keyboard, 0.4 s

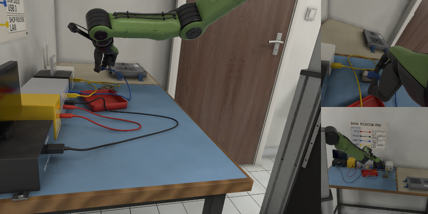R -200 177 855, -18 96 23, 23 -19 95, 4, tips 18 33 106, 19 59 109, 7 45 62, -10 43 56. Base. Camera 268, 3 33 95, 100 -10 0

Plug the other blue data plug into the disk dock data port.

> f13 x4
